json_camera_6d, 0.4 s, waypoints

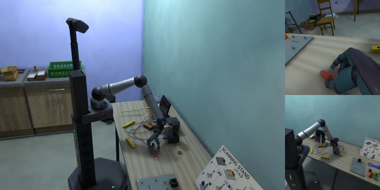R 92 402 1637, 24 91 -33, -94 13 -32, 16, tips 15 25 125, 15 69 126, 6 43 74, -10 40 66, -21 39 59. Base. Camera 1096, 2 -90 -43
{"arm": {"position": [0.092, 0.402, 1.637], "rotation": [0.250, -0.386, -0.888, -0.939, 0.128, -0.320], "gripper": 0.016, "thumb": [0.015, 0.025, 0.125], "index": [0.015, 0.069, 0.126], "middle": [0.006, 0.043, 0.074], "ring": [-0.010, 0.040, 0.066], "little": [-0.021, 0.039, 0.059]}, "base": [0.000, 0.000, 0.000]}

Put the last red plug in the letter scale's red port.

{"arm": {"position": [0.095, 0.426, 1.633], "rotation": [0.258, -0.374, -0.891, -0.936, 0.133, -0.327], "gripper": 0.016, "thumb": [0.014, 0.026, 0.123], "index": [0.015, 0.070, 0.125], "middle": [0.006, 0.043, 0.074], "ring": [-0.010, 0.040, 0.065], "little": [-0.021, 0.040, 0.059]}, "base": [0.000, 0.000, 0.000]}
